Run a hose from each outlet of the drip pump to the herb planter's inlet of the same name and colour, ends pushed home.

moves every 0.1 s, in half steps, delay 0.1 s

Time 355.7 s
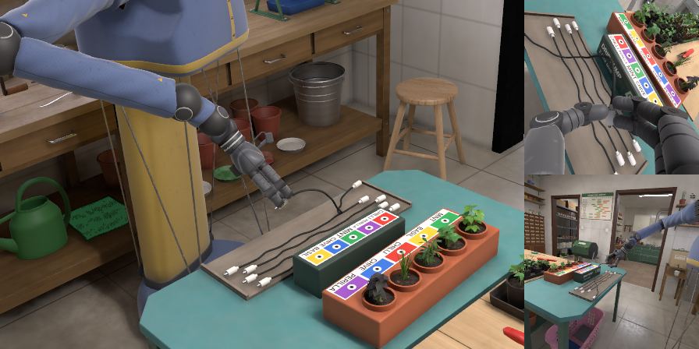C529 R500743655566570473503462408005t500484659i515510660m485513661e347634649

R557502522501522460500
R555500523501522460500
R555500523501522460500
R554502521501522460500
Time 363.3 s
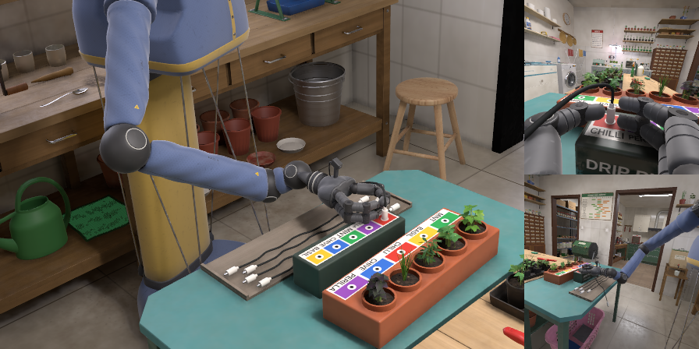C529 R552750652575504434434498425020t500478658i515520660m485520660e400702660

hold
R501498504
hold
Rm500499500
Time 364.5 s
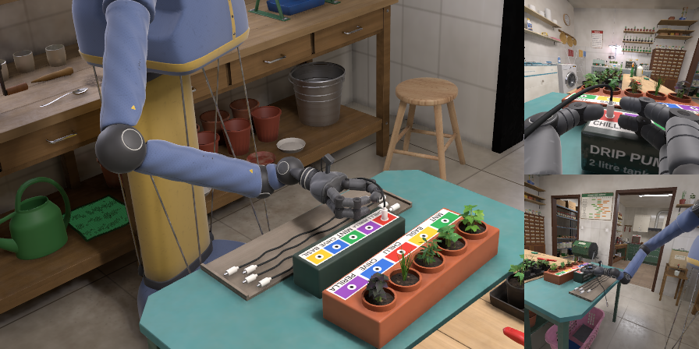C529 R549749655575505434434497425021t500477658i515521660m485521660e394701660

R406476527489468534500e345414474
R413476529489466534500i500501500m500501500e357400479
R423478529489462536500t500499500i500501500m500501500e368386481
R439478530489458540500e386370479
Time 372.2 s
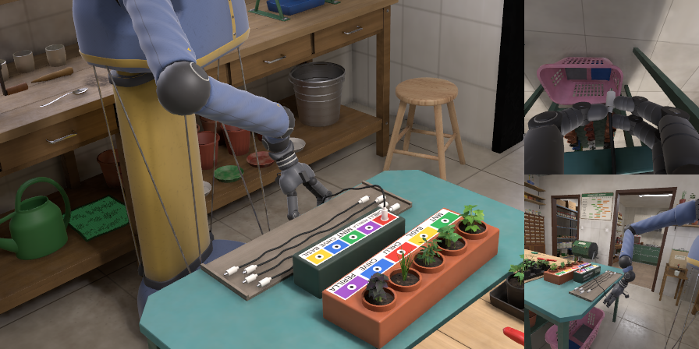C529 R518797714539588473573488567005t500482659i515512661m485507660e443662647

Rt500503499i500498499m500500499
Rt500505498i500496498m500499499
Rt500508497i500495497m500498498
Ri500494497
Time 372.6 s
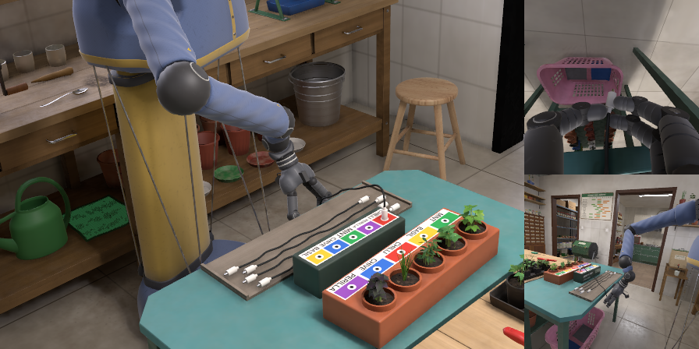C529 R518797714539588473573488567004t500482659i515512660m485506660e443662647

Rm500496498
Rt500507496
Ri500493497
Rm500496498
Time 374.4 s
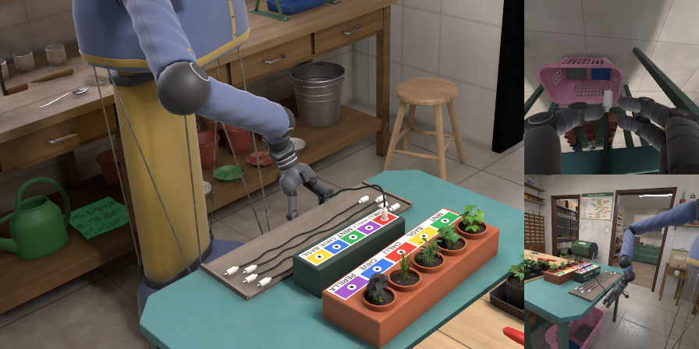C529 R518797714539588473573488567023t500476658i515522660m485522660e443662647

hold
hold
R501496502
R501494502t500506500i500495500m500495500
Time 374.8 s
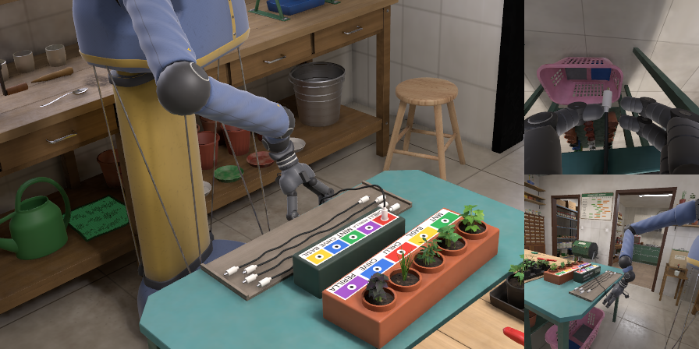C529 R518797714539588473573488567023t500476659i515522660m485522660e443662647

hold
Rm500495500
Rt500504500i500495500m500495500
Ri500495500m500495500
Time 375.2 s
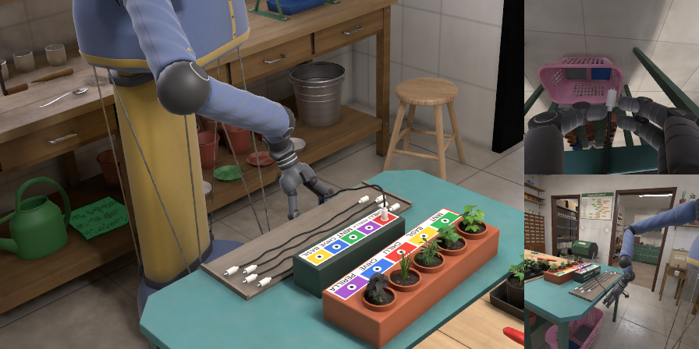C529 R518797714539588473573488567011t500483659i515516660m485516660e443661647

Rt500503500m500495500
Rt500503499i500495500m500495500
Rt500499499i500500501m500495500
Rm500495500
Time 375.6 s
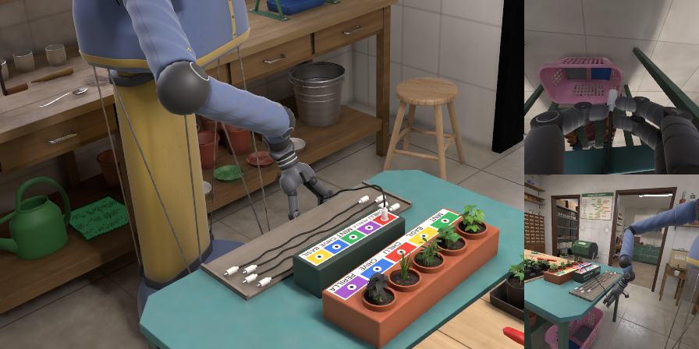C529 R518797714539588473573488567006t500484659i515514661m485511660e443661647

Rt500500499i500499499m500498500
Rt500503499i500497498m500500499
Rt500506498i500495497m500499498
Rt500501500i500499499m500495500
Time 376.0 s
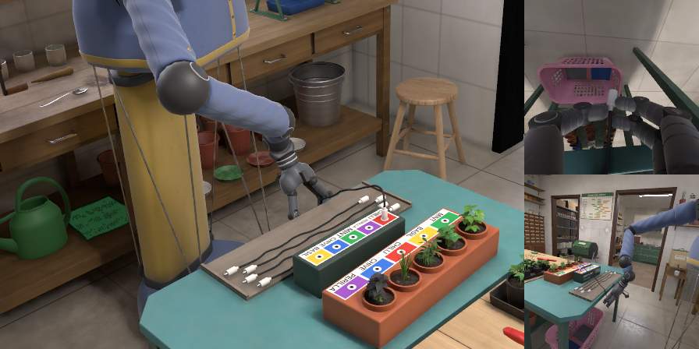C529 R518797714539588473573488567005t500484658i515514661m485509659e443661647

Rm500496501
Rm500496501
Rt500502500m500500499
Rt500504498i500497499m500499499
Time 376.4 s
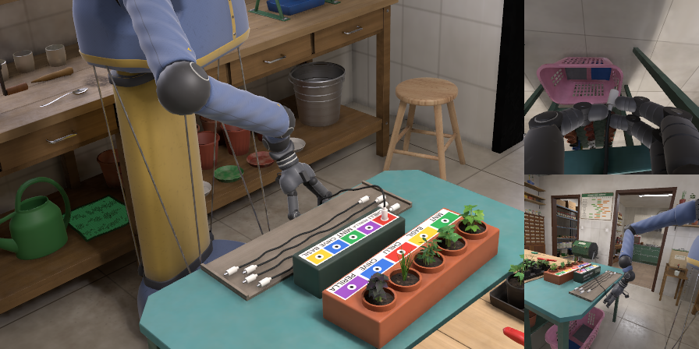C529 R518797714539588473573488567004t500483659i515514660m485506660e443661647

Rt500507497i500496498m500497498
Rt500507496i500494497m500495497
Rt500505497i500495498m500496498
Rt500503499i500498500m500498499
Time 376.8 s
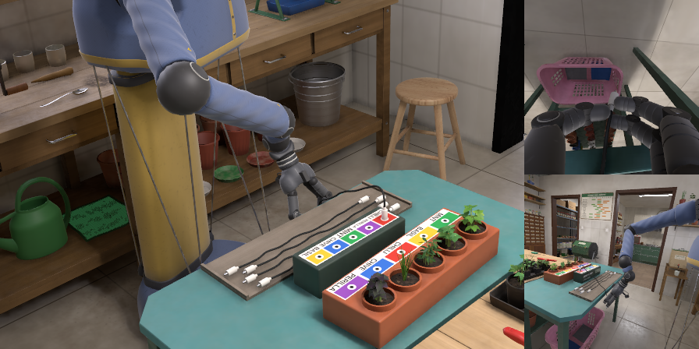C529 R518797714539588473573488567000t500487658i515510658m485505659e443661647

hold
hold
hold
Rm500497499
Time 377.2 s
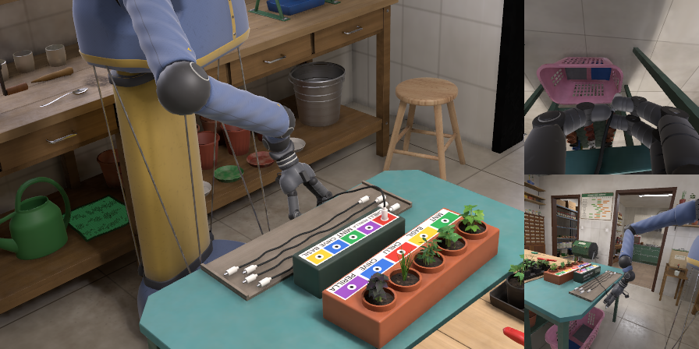C529 R518797714539588473573488567000t500488658i515510659m485506660e443661647

hold
Rt500501499m500499499
Rt500497500i500505501m500505500
Rt500491500i500510501m500513500
Rt500489501i500511501m500516501
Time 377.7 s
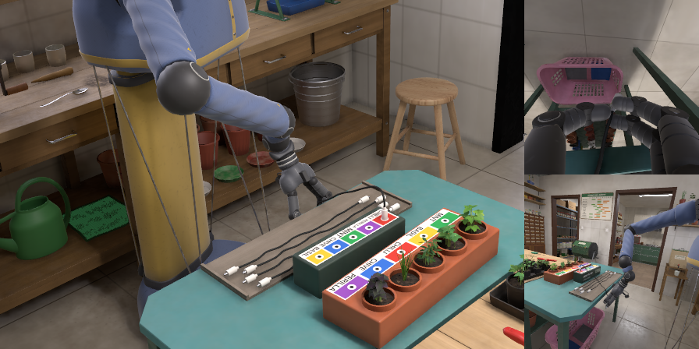C529 R518797714539588473573488567001t500486658i515512659m485508660e443661647

Ri500509500m500513500
Rm500507500
Rt500499500i500502500
hold
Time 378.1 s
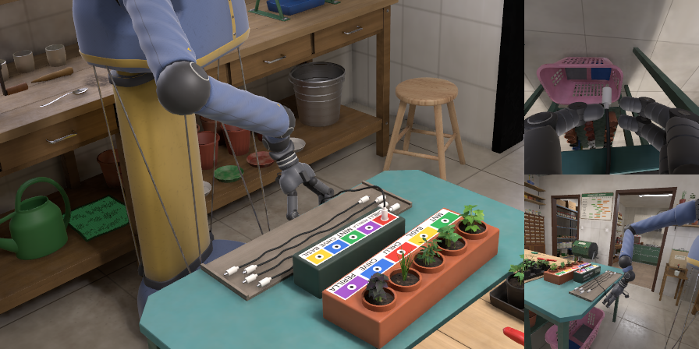C529 R518797714539588473573488567023t500476659i515522660m485522660e443661647

R501500502
R502504499
R504504499t500506500i500495500m500495500
R503500501
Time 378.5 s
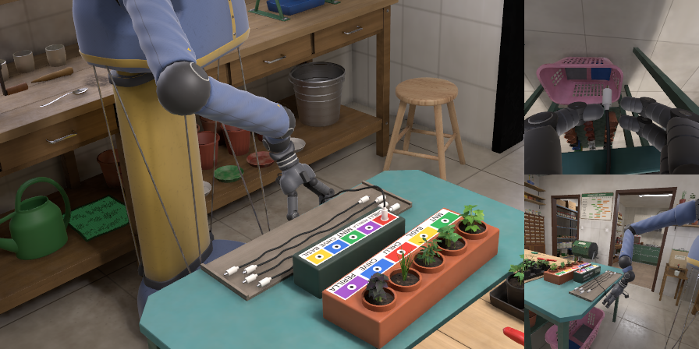C529 R518798714539588473573488567022t500477659i515522660m485522660e443662647

hold
Rt500504500i500495500m500495500
Ri500495500m500495500
Rt500503500i500495500m500495500
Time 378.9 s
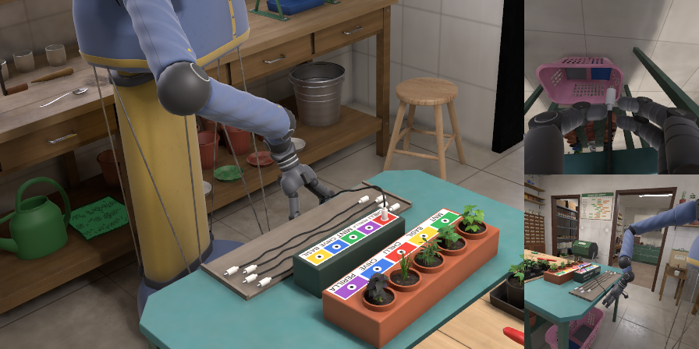C529 R519798714539588473573488567011t500483659i515516660m485516660e443662647

Rt500503500i500495500m500495500
Rt500504500i500495500m500495500
Rt500499499i500501500m500495500
Ri500501499m500495500
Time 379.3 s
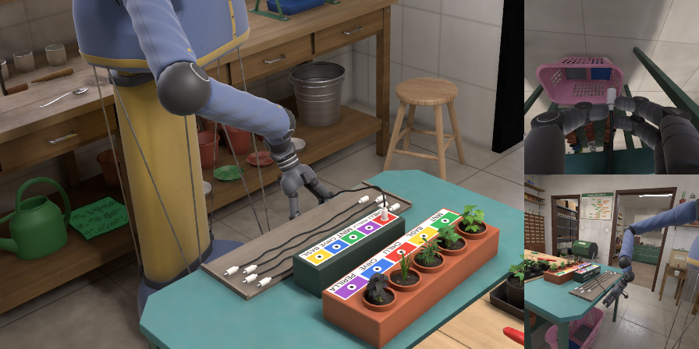C529 R519798714539588473573488567005t500485660i515513661m485511660e443662647

Rt500503497i500497498m500500499
Rt500506497i500495498m500499498
hold
Ri500495498
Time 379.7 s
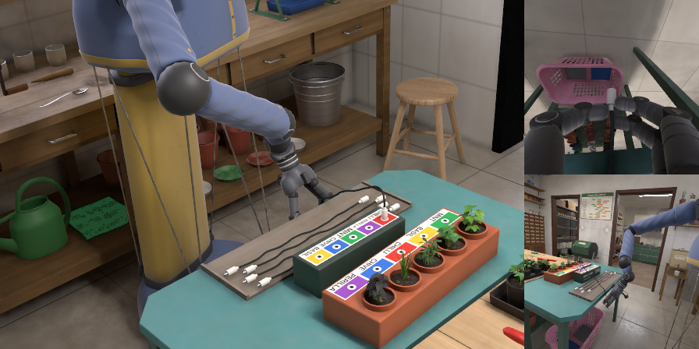C529 R519798714539588473573488567003t500485658i515513660m485508659e443662647

hold
Ri500494498
hold
hold
Ri500495498m500501500
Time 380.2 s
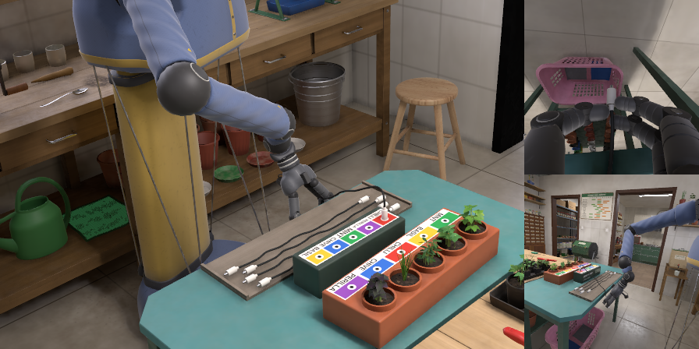C529 R519798714539588473573488567003t500485659i515513661m485508659e443662647

Rt500498499i500502499m500507501
Rt500491500i500509499m500514501
Rt500487501i500512499m500516501
Rt500489501i500511500m500512501
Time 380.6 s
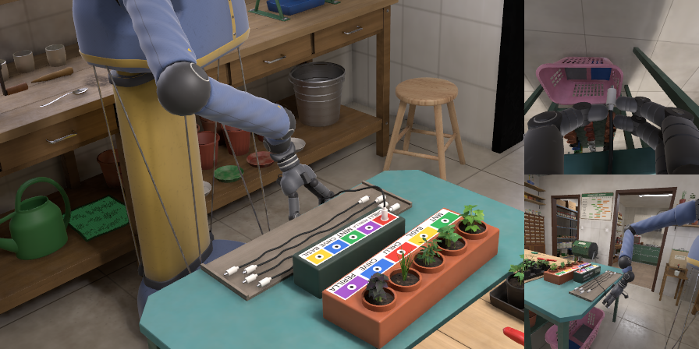C529 R519798714539588473573488567023t500476659i515522659m485521660e443662647

Rt500494500
hold
hold
hold
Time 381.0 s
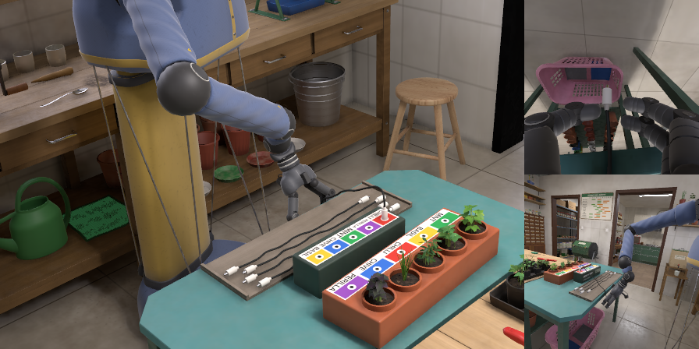C529 R519798714539588473573488567031t500472659i515526660m485525660e443662647

Rt500501500
hold
hold
hold
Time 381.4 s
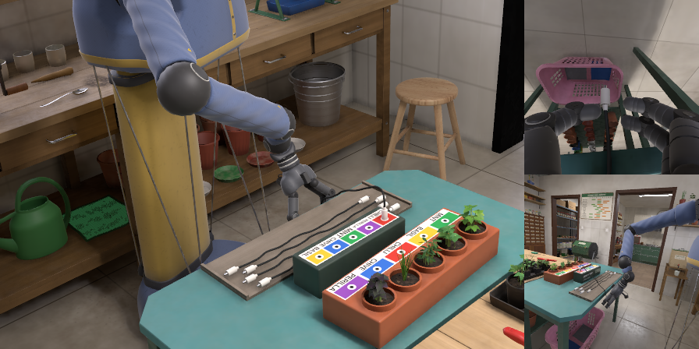C529 R519798714539588473573488567030t500473659i515526660m485525660e443662647

R494500508
R488502515
R485502518
R487502517e503504503
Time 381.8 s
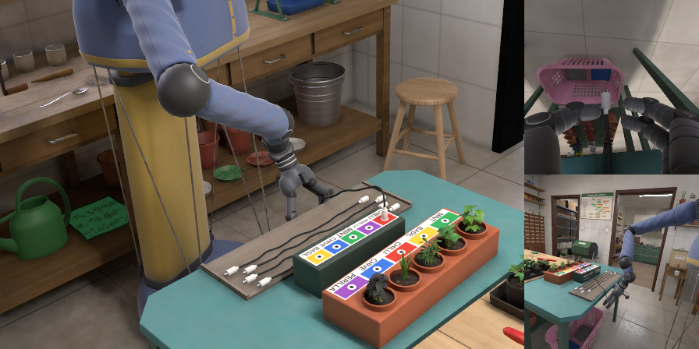C529 R516799716539588473573488567030t500473659i515526660m485525660e442663648

R487504517
R487504517
R485504518
R487502517
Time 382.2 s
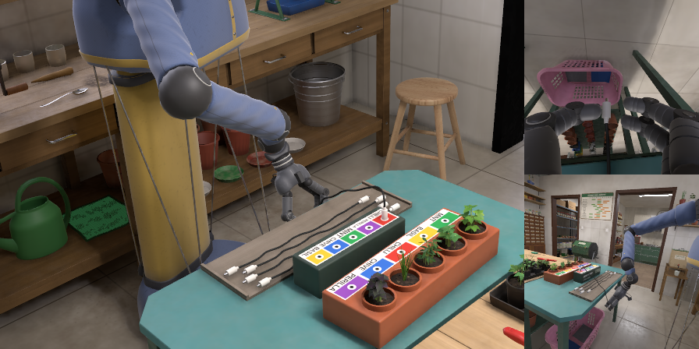C529 R514800719539588473573488567030t500473659i515526660m485525660e443665648

hold
R498498505
hold
hold
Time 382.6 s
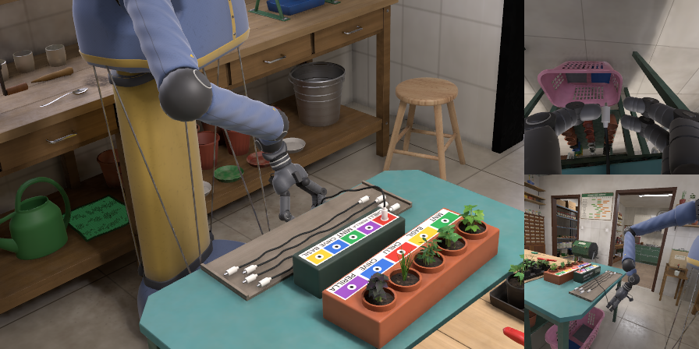C529 R513800720539588473573488567030t500473659i515526660m485525660e443666649

hold
R506496492501500502500
R512496479504500505500
R516496473504500505500e497474491
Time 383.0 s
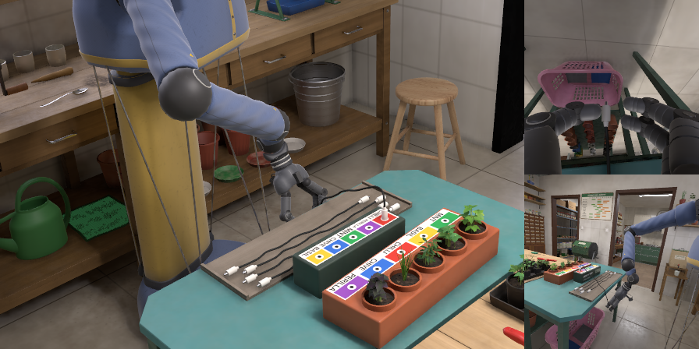C529 R514800717537589474573489567030t500473659i515526660m485525660e443665648

R517496475504500505500
R517494475504500505500
R513494476504500505500
R510494486503500503500
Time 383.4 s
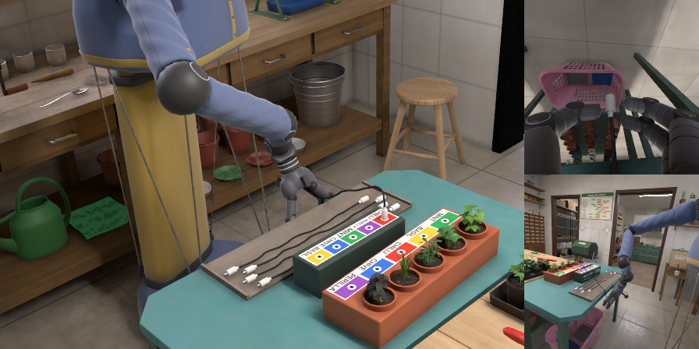C529 R518800712534591477574489567030t500473659i515526660m485525660e442661647

hold
R501498502
hold
hold
R496494506497500497500
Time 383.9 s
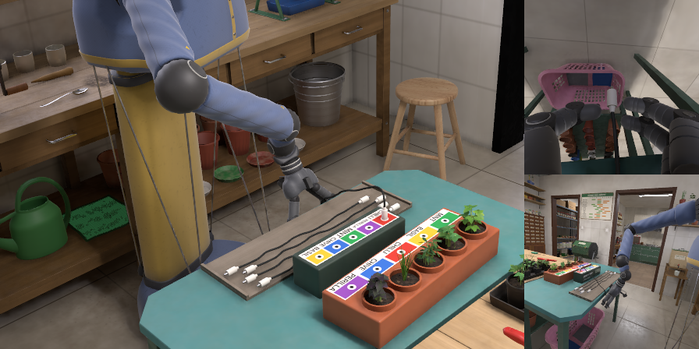C529 R518800711534591477574489567030t500473659i515526660m485525660e442660646

R491492510494500494500t500504500i500496500m500496500
Rt500505500i500495500m500495500
Rm500495500
Rt500503500i500495500m500495500
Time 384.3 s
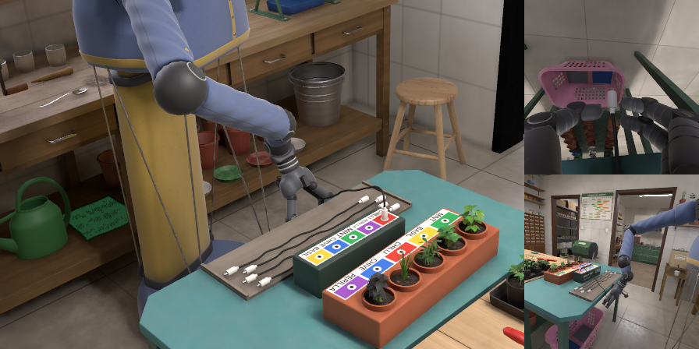C529 R517799712536590475573489567023t500477659i515523660m485522660e441661646

Rt500502500i500495500m500495500
Rt500503500i500495500m500495500
Rt500503500i500495500m500495500
Rt500504500i500495500m500495500
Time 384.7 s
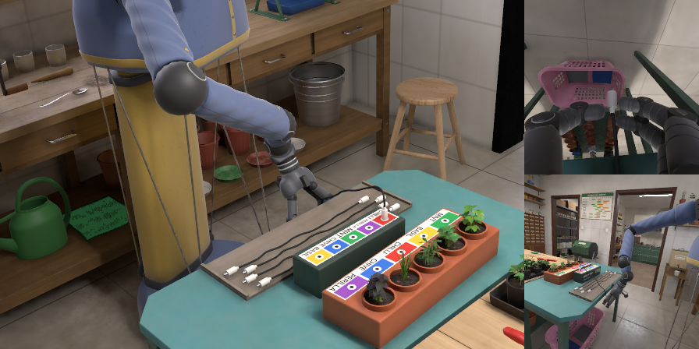C529 R517799712536590475573489567013t500480659i515517660m485516660e441661646

Rt500504500i500495500m500495500
Rt500504500i500495500m500495500
Rt500499500i500501500m500495500
Rt500500499i500499500m500498500
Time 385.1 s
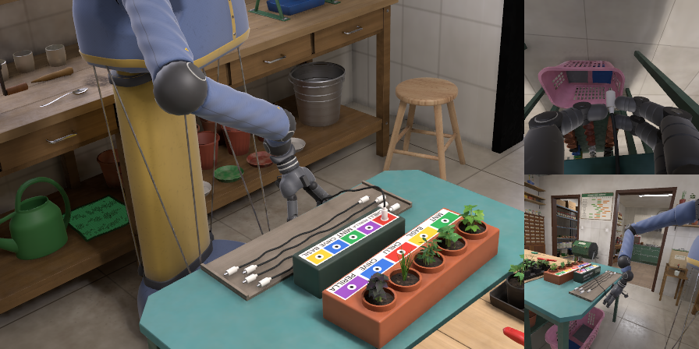C529 R517799712536590475573489567006t500483659i515513661m485511660e441661646

Rt500502498i500498499m500499499
Rt500505497i500495498m500499498
Rt500507497i500494497m500497498
hold
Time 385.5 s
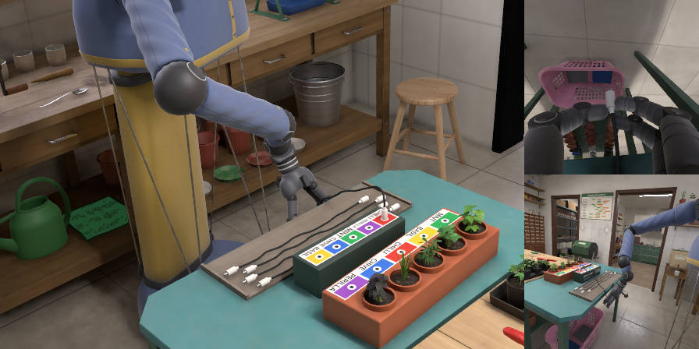C529 R517799712536590475573489567004t500484658i515513660m485508659e441661646

Ri500494497
Rt500506497m500498499
Ri500493497
R498490505
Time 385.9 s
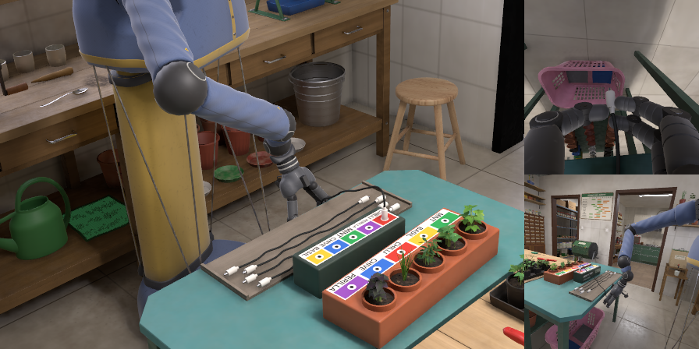C529 R517799712536590475573489567002t500485658i515513660m485506658e441661646

R489460510t500505498i500494498m500499500e493480492
R480426516t500503499i500495499m500501501e491462486
R476408515e489456487
R475406513t500504498i500494498m500499500e493452486
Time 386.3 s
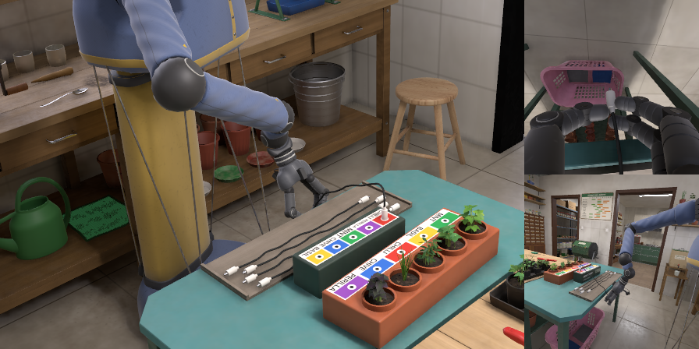C529 R514789714537590475573488567003t500485659i515513661m485507659e440655644

R481402500t500505497i500494497e488444483
R491400480497498499500t500506497i500493497m500498499e470432481
R504406450497496497500m500498499e435428478
R514412427497496497500t500507496i500492496m500497498
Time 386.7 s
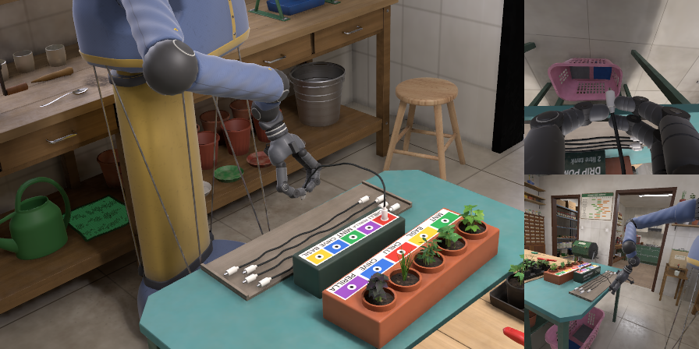C529 R511768712538589475572488568002t500485659i515513661m485506659e433641640

R521416416497496497500
R524420413496496495500m500498499
R526420412496496495500e400452487
R526420412496496495500e408454492
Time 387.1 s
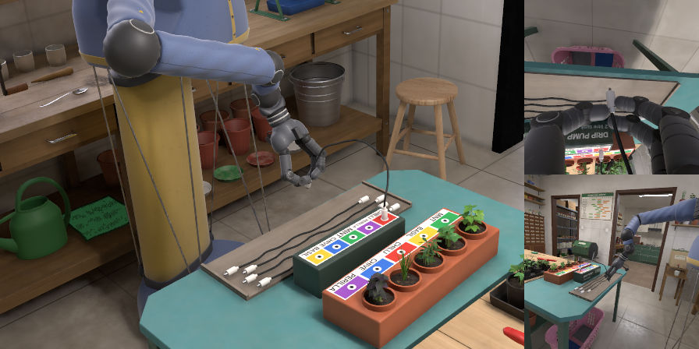C529 R516749691542587475569487571001t500485659i515513661m485505658e412629637

R526420412496496495500e413462499
R524422413496496495500e415472500
R526422412495496493500e423476504
R528426412495496493500e432480507
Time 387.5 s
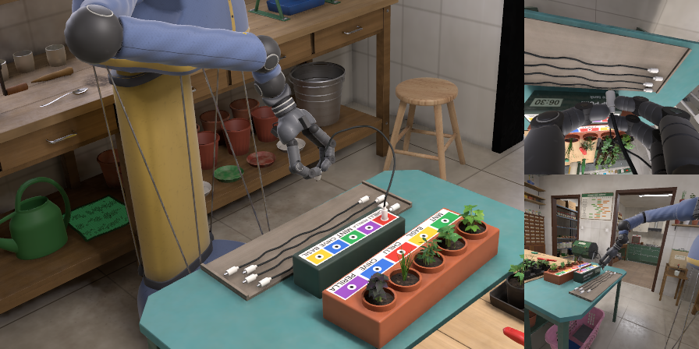C529 R521734673545585474567486573001t500485659i515513661m485505658e396621637

R534432411495494493500e444488505
R541434407495494493500e459488504
R548452407495494493500e475496502
R554462407495494491500e486496503
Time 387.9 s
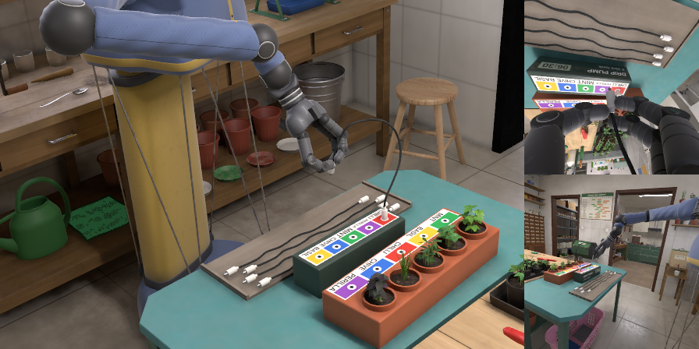C529 R531720650551582474562485577001t500485659i515513661m485505658e388619638

R564476410494492489500
R569488412494492489500
R571498413494492489500
R571510418494492489500e535514496
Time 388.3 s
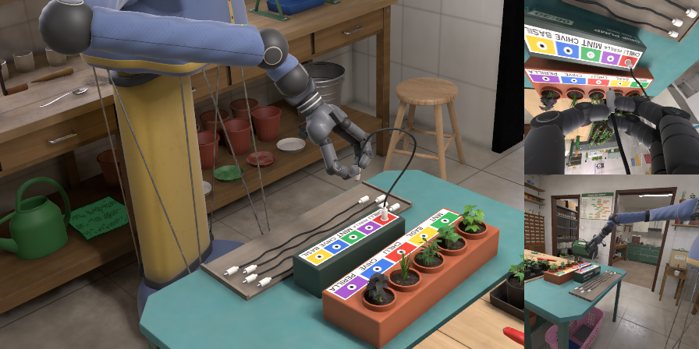C529 R546717630558578475557484581001t500485659i515513661m485505658e391620637

R568526429494492489500e545518495
R562544440494492489500e545524497
R545566461495494491500
R529580481495496493500
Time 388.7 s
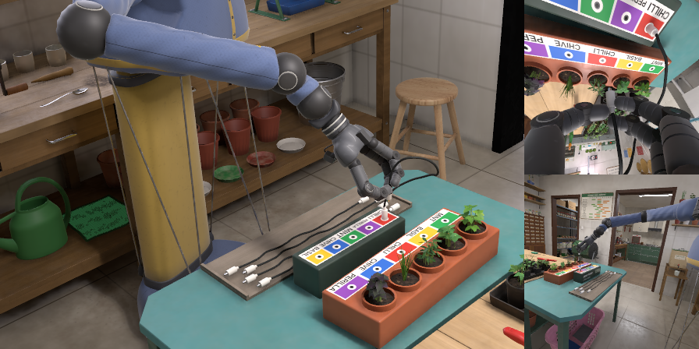C529 R558724617563574476551483584001t500485659i515513661m485505658e401623637

R518586498496498495500
R512582504496498495500e532540501
R506568506
R501550508
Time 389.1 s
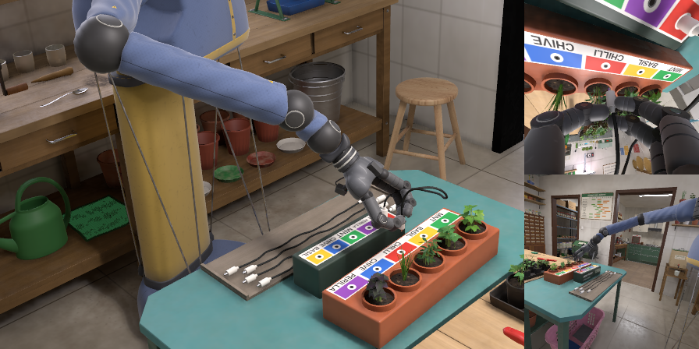C529 R563743615566571476549484586001t500485659i515513661m485505658e407631637

R496528508
hold
hold
hold
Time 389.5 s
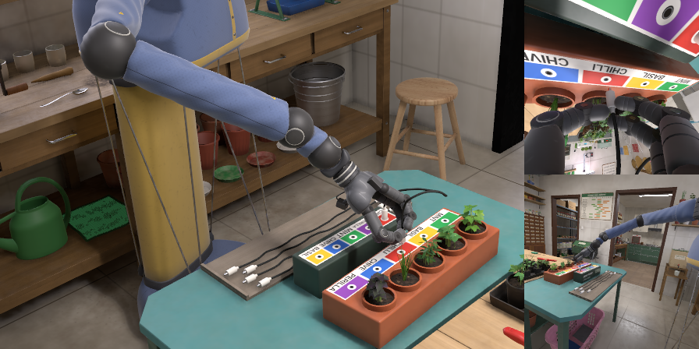C529 R562747615567571476549483586001t500485659i515513661m485505658e408633637

hold
hold
hold
hold
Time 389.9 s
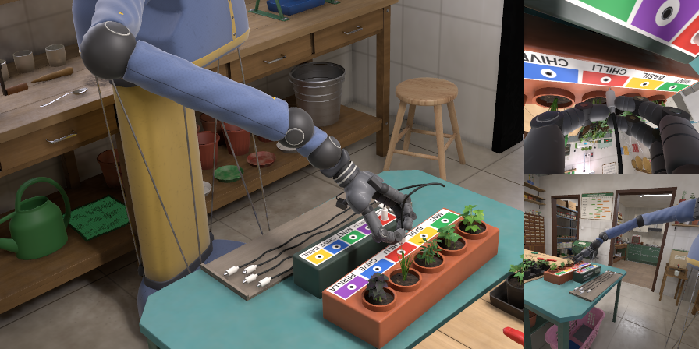C529 R562747615566571476549483586001t500485659i515513661m485505658e408633637

R498504501501500504500
R497512497502500506500
R499514496502500506500
R500512500499500504500
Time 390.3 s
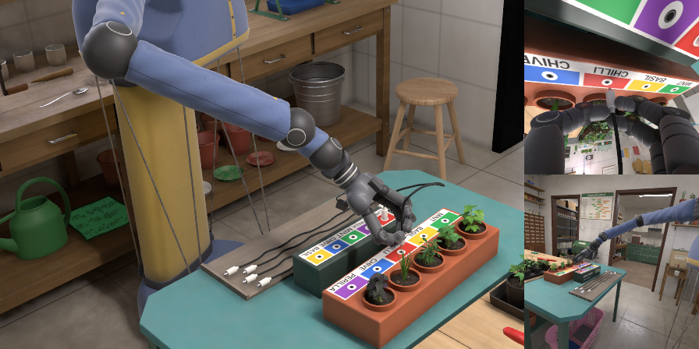C529 R562749614565573477549484586001t500485659i515513661m485505658e410633637

hold
R499498503
hold
hold
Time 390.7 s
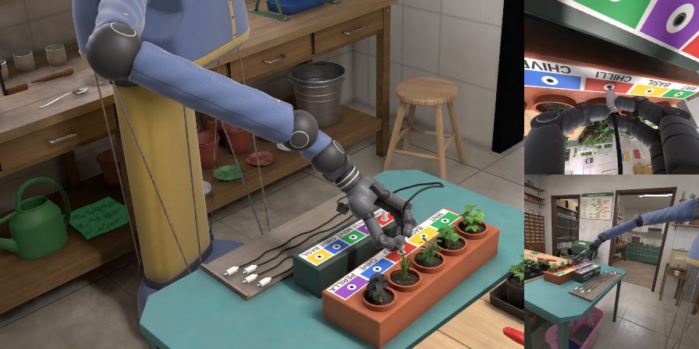C529 R562751614564574477549485586001t500485659i515513661m485505658e410634637

hold
hold
hold
R499498503502500499500t500508496i500491496m500498499
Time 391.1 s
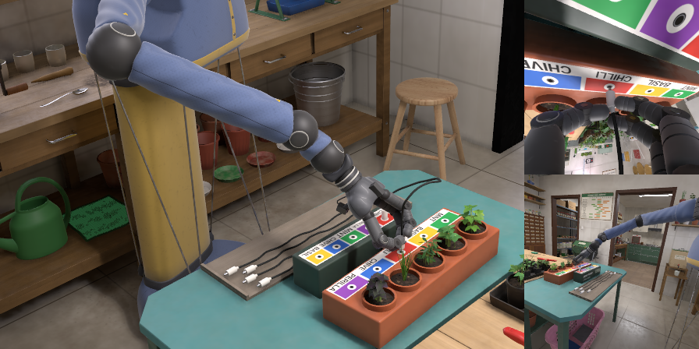C529 R562751614564574477549485586001t500485659i515513661m485505658e411634637

R498500501504500499500t500511494i500488495m500496498
R498504501i500488494m500495497
R499508503t500509495i500490495m500498499
Rt500506497i500492497m500501501
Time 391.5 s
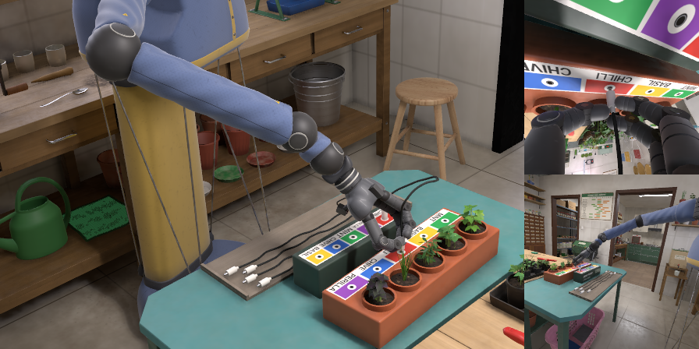C529 R562752614564574478549483585000t500486659i515513661m485503657e410634637

Rt500507496i500491496m500500501
Rt500508496i500490496m500499500
Rt500509495i500489495m500498499
Rt500510494i500488494m500497498
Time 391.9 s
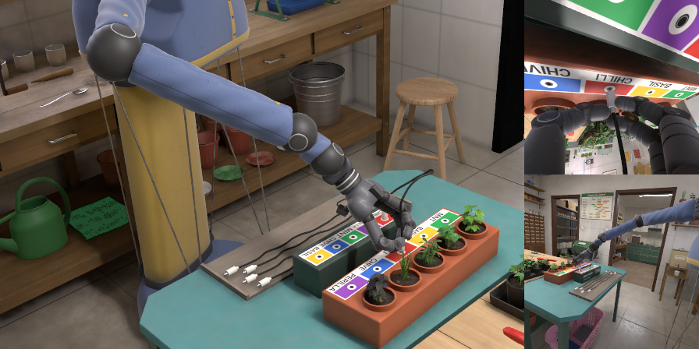C529 R562752614564574478549483585000t500486659i515513661m485503658e411635637

Rt500511493i500487494m500497498
Rt500512493m500496498
Rm500497498
hold
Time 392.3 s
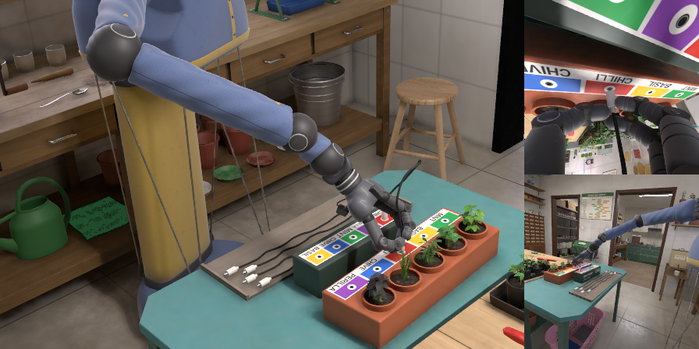C529 R562752614564574478549483585000t500486659i515514661m485502657e411635637

hold
hold
hold
hold
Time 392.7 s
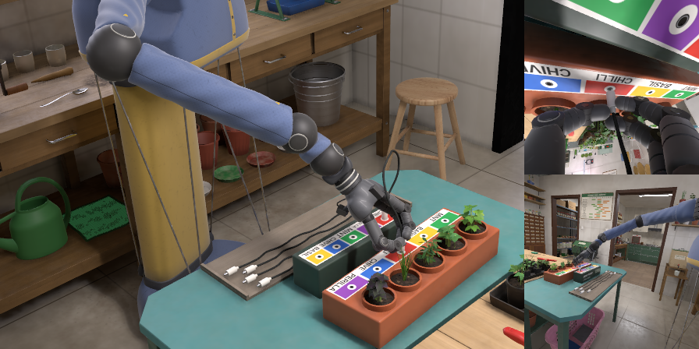C529 R562752614564574478549483585000t500486659i515514661m485501657e411635637

hold
hold
R497494503
R497486503
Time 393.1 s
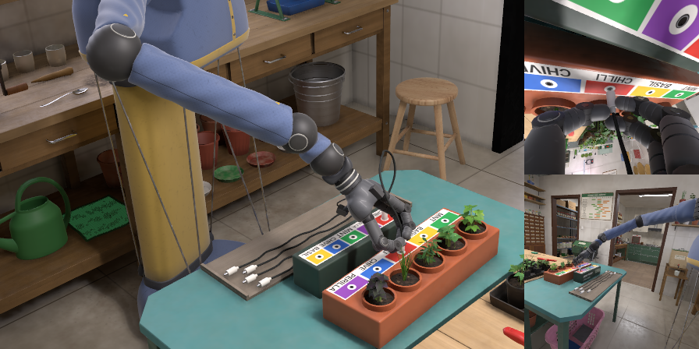C529 R562752614564574478549483585000t500486659i515514661m485501657e410634637

R499486504
Rt500509495i500488495m500499500
Rt500506496i500491496m500502501
hold
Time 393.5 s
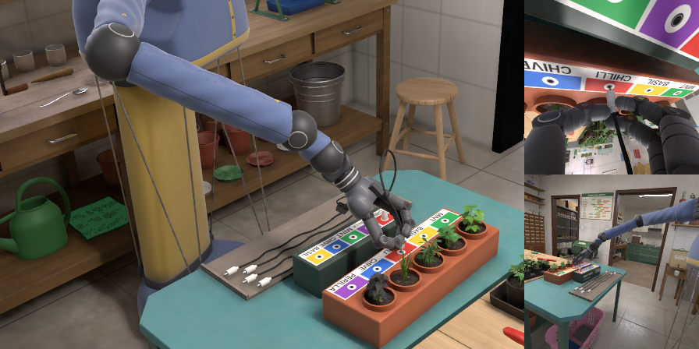C529 R562751614564574478549483585000t500486659i515514662m485501657e410634637

hold
hold
hold
R498498501495500487500
